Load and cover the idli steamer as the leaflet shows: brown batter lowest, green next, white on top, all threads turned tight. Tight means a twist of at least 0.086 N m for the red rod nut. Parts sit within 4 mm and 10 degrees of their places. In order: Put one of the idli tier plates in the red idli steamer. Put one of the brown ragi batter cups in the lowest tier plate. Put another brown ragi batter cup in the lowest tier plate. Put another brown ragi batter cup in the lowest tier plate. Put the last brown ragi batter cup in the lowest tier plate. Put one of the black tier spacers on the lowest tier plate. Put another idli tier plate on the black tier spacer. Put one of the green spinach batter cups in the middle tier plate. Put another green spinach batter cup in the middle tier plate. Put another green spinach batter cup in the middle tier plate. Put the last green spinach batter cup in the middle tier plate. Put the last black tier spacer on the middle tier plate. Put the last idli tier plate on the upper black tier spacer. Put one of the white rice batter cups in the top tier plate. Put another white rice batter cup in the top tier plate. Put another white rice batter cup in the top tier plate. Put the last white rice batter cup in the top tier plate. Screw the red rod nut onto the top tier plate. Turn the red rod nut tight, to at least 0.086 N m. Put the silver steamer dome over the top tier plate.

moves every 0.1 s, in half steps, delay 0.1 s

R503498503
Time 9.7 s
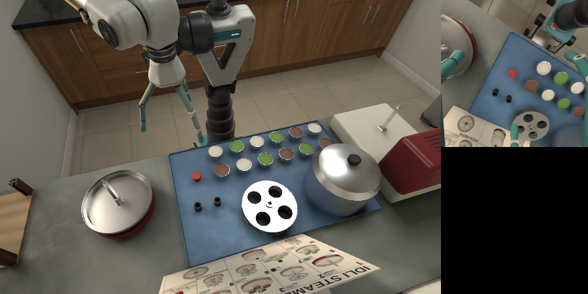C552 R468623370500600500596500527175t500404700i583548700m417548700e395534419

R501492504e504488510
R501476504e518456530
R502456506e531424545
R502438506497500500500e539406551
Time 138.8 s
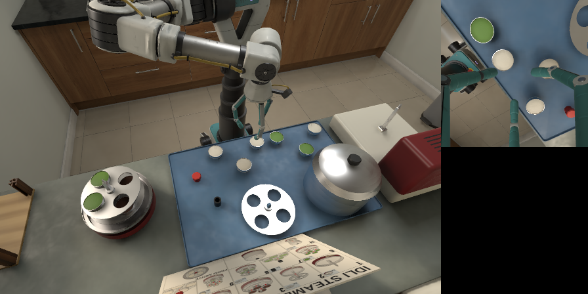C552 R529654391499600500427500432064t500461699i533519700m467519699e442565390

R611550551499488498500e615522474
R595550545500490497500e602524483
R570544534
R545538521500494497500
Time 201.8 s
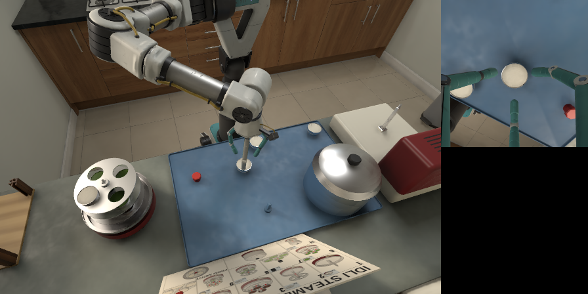C552 R519667369500600500406500466064t500462699i533519700m467519699e436571391

hold
R500508503
R498520501
R498536501
R498546501t500502500i499499500m502499500
R500546503t500504500i494497499m505497499
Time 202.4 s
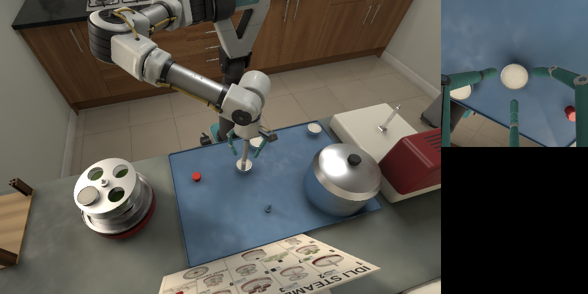C552 R519670369500600500406500466064t500461699i533519700m467519699e436572391

R500538503t500501500i499499500m501500500
hold
R500510503
hold
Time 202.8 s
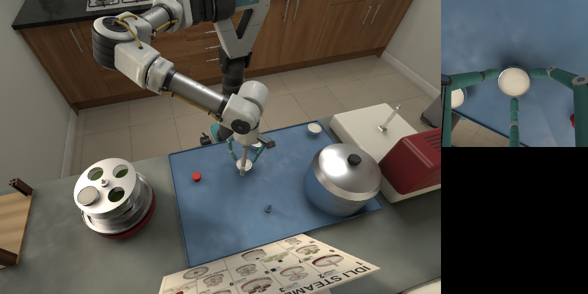C552 R519676369500600500406500466060t500463699i531518699m469518699e437575390

Rt500502500i497499500m502499500
Rt500504500i496498500m504498500
Ri496498500
Rt500504500i496497500m504498500
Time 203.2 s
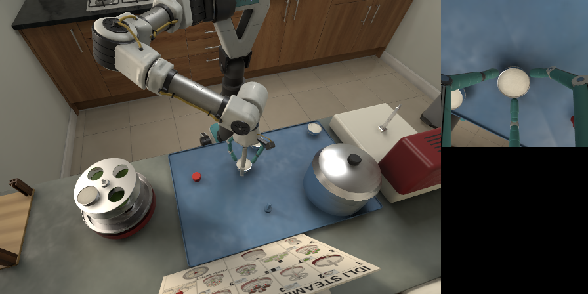C552 R519677369500600500406500466057t500465699i530517700m470518699e437575390

Rt500504500i496497500m504497500
Rt500499500i496497500m504497500
Rt500500501i499499500m500499500
Rt500505499i494497498m505497499
Rt500511498i489494497m510495497
